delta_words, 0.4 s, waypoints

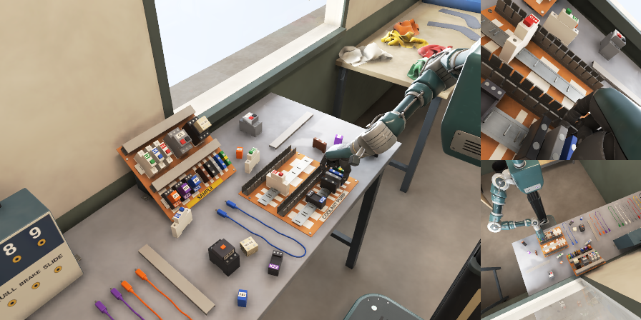R 278 835 884, 0 100 0, -77 0 64, 32, tips 14 14 124, 15 78 125, 6 45 62, -10 43 56, -22 41 51. Base. Camera 883, -2 65 76, 100 3 0

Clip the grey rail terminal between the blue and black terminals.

R down 6 tipaway 0 close 15t502517498i502483497m500499500r500500500l500500500 B500500500
